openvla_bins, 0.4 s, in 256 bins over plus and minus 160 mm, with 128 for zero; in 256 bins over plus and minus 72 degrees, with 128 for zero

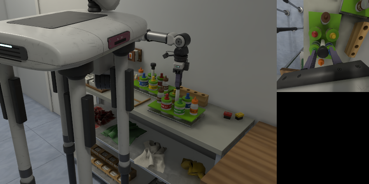R 209 -48 1370, -2 91 41, 35 -38 86, 43. Base. Camera 709, 2 -91 -42

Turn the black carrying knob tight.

128 128 128 129 52 93 100 128 128 128
